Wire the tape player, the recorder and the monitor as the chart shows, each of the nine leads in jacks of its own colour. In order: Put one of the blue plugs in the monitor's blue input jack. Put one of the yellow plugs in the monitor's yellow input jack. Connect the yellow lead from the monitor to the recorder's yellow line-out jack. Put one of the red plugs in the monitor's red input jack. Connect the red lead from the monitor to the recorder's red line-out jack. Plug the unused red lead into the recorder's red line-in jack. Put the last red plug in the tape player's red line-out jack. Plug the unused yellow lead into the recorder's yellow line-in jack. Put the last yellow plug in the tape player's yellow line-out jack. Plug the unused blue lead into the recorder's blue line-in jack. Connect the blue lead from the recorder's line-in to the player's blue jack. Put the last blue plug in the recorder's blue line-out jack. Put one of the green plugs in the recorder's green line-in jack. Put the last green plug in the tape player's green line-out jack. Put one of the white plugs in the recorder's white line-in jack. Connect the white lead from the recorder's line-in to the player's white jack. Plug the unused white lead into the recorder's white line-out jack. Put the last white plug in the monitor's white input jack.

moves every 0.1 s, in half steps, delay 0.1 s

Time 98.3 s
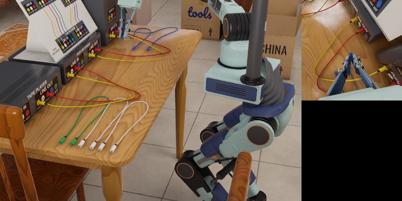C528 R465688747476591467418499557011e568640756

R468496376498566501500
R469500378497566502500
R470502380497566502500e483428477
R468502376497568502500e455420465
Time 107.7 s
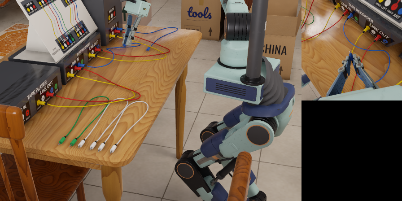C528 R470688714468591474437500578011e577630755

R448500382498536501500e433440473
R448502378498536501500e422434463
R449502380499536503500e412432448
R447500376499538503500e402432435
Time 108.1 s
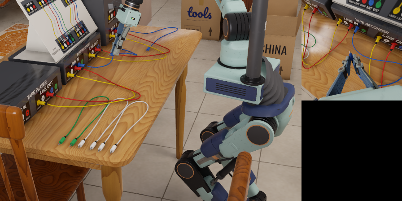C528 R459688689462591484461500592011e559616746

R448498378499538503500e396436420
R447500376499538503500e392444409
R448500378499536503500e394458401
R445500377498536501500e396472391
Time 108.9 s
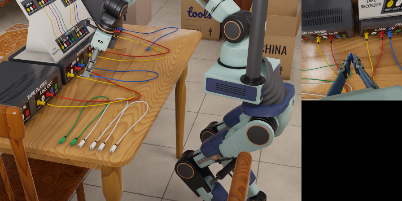C528 R436689638459591505513500599011e515604702

R416532439500524500500e431552408
R415542472501520502500e446556432
R430540498499512503500
R452528508499506503500
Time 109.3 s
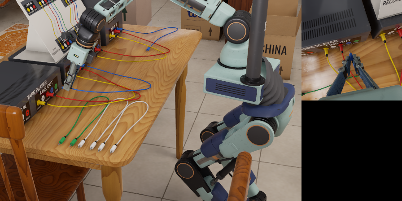C528 R419697629460591512527499596011e503615686

R472514511
R485506506
hold
R497500504
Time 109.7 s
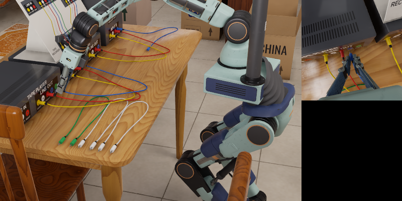C528 R415699630460591512528500596011e502617685

hold
hold
hold
R494500501500504500500
R489502504500506500500
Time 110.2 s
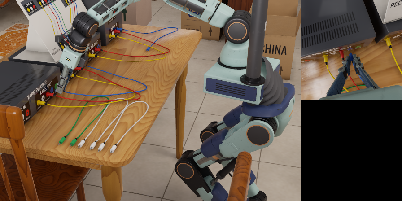C528 R415699631460591512528500596011e502618684

R489502504
R490500503
R490498503
R488500502
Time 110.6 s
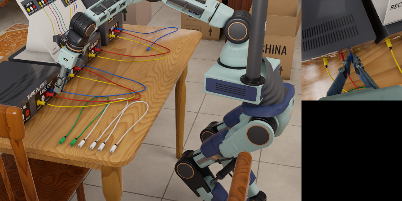C528 R413699632460591513531500595011e501619683

hold
hold
hold
R490500503
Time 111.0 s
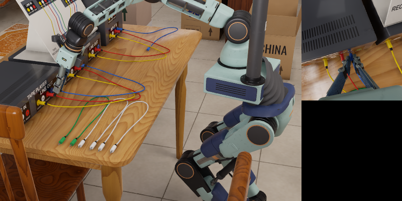C528 R412699632461591513531500595011e501619683

R486500503
R481500506
R477502508
R477502508
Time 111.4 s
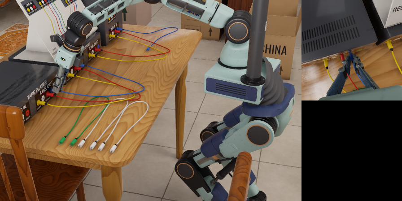C528 R411699632461591513531500595011e500620682

R487500505
R492500502
R498500501
R503500501
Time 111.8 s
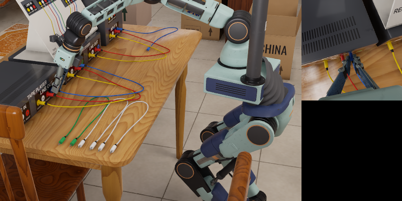C528 R411699632461591513531500595011e500620682

R504500500
hold
hold
R504498500502502499510
Re498506501
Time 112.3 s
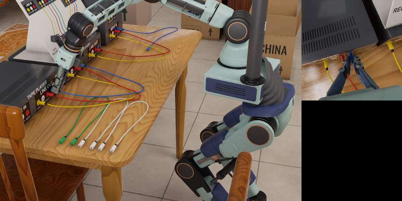C528 R411699632460591513531500595011e501619682

hold
hold
R508492498
R526474497
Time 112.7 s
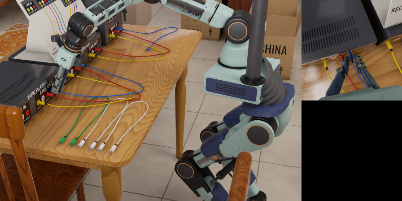C528 R411699632460591514531499595021e501619683

R547462515500494500500
R564462545500486500500
R571470575499478498500e563450605
R572484593499472498500e573464619
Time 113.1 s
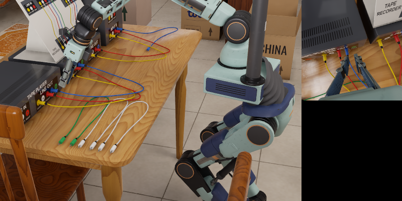C528 R422691638459590511525499597021e510608697

R568496606499466498500e584476622
R569500611501462497500e595488621
R566500610501458497500e599502616
R567502612501456497500e607518614
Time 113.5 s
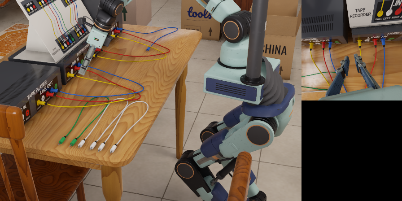C528 R436690657457590502503500600021e524605716

R567502612499454498500e610534608
R565502613499452498500e610550599
R565500613501452497500e610564590
R564502611501452497500e601574574
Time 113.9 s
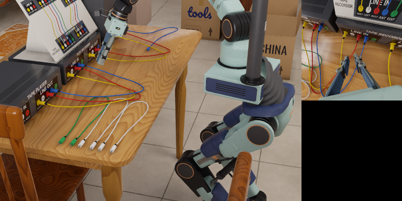C528 R452690683460591485465500594021e554615744

R565504613501450497500e596576561
R564502611500450500500e585574546
R564502606500452500500e573566533
R565502608501454497500e558560522
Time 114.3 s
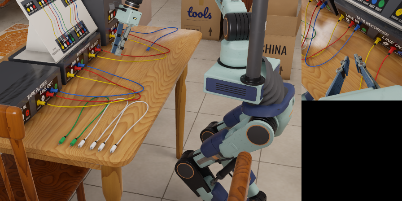C528 R464690703466590474438500578021e569627753

R565502608501454497500e543550515
R564504606501456497500e531540510
R565504608499458498500e524532507
R565506608499460498500e516526505
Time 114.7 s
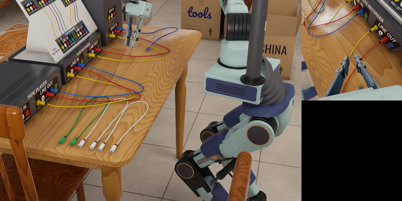C528 R478690726477591464415499553021e580638757

R562510598502466499500e515520503
R556518588502472499500e513518502
R546524570501480497500e504518503
R533526550501488497500
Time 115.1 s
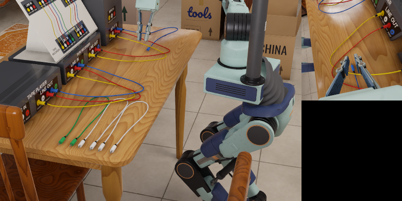C528 R492692749487590459404499528021e584644758

R518522529502494499500
R508514514
R502510503
hold
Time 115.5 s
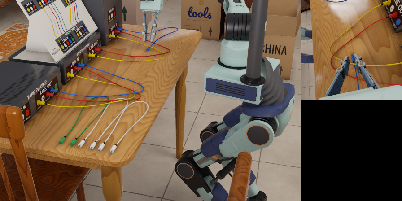C528 R495696755489590459403500525021e585646758

hold
hold
R499516494502498499500
R497534490
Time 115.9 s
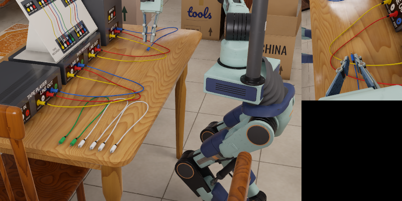C528 R495697754490591459403500525021e585646758

R498538492
R499530498
R500520500
R501512502
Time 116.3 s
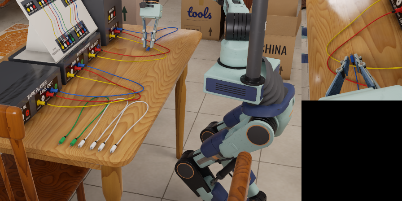C528 R495704753490591460403500524021e585649758

R502506508
R502502512
R503504510
R502508503e498508501
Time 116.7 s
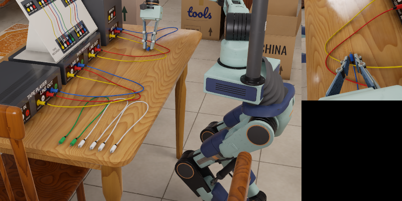C528 R495705754490591459403500524021e585649758

R501508502e498510501
hold
R501508502499500498490
R501508502499500498490
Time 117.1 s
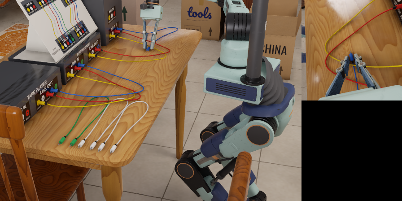C528 R495705755490591459403500524021e585650758

R501508502502500499490
R503508501502500499486
hold
R503506501
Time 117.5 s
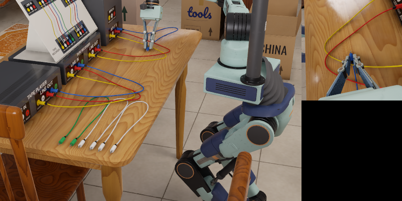C528 R495705755490591459403499523012e585650758

hold
hold
hold
hold
R502480499499506498500
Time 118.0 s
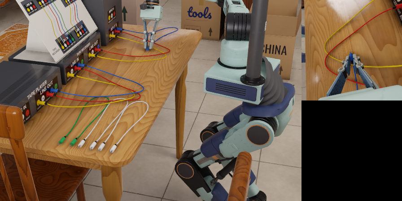C528 R495705755490591459403500523011e585650758

R498452497499514498500
R479432487500534500500e516462496
R461434478500554500500e518460495
R448454469500564500500e519464494
